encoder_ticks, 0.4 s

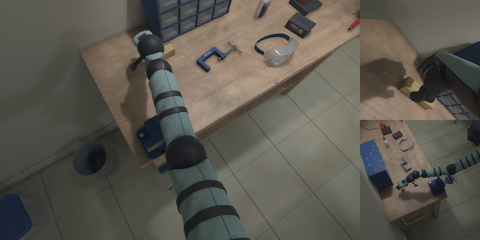R joints 15 50 51 -3 -52 -19, 765 -190 953, 18 -25 -95, 98 5 17, 59, tips 15 10 124, 24 84 126, 5 84 125, -11 40 66, -27 38 59. Torso joints 280. Base. Camera 248 -29 1540, 31 -19 -93, -53 -85 0
2216,2614,2626,2019,1462,1830,59,15,10,124,24,84,126,5,84,125,-11,40,66,-27,38,59,280,0,0,2048

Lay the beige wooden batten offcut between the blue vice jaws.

2218,2628,2517,2028,1557,1824,45,15,17,124,24,76,126,5,75,125,-11,40,66,-27,38,60,280,0,0,2048
